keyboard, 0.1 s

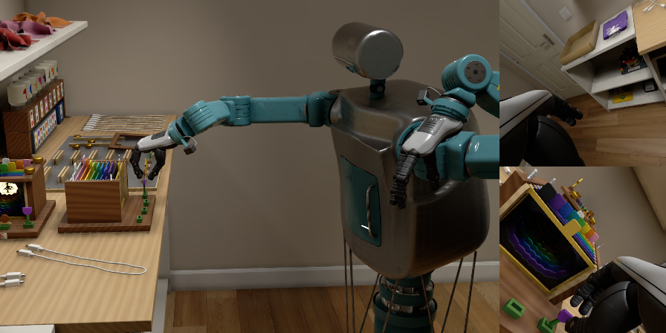R -273 548 1700, -23 95 21, -97 -25 6, 13, tips 15 33 125, 24 61 125, 7 61 126. L 297 392 1122, 0 100 0, 73 0 68, 96, tips 15 12 123, 21 -106 124, 4 -106 125. Base. Camera 638, 0 30 96, 100 -1 0

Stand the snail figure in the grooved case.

R> a2 r3 w17 q1 l1 z2
